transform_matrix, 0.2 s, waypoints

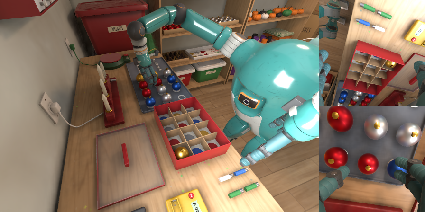R 529 -266 116, -12 1 -99, -27 96 5, 70, tips 0 -44 145, 12 43 147, -12 43 147. L 370 252 221, 9 -24 -97, 95 33 1, 126, tips 0 75 145, 12 -74 147, -12 -74 147. Base. Camera 655 364 534, -20 -70 -69, -95 30 -4
right matrix: -0.956 -0.265 -0.122 0.529 -0.269 0.963 0.013 -0.266 0.114 0.046 -0.992 0.116; gripper: 0.070; thumb: 0.000 -0.044 0.145; index: 0.012 0.043 0.147; middle: -0.012 0.043 0.147
left matrix: -0.314 0.945 0.091 0.370 0.913 0.327 -0.244 0.252 -0.261 0.006 -0.965 0.221; gripper: 0.126; thumb: 0.000 0.075 0.145; index: 0.012 -0.074 0.147; middle: -0.012 -0.074 0.147
base: 0.000 0.000 0.000

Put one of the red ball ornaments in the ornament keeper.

right matrix: -0.897 -0.420 -0.137 0.527 -0.427 0.904 0.024 -0.266 0.114 0.080 -0.990 0.116; thumb: 0.000 -0.043 0.145
left matrix: -0.314 0.945 0.091 0.370 0.913 0.327 -0.244 0.251 -0.261 0.006 -0.965 0.221
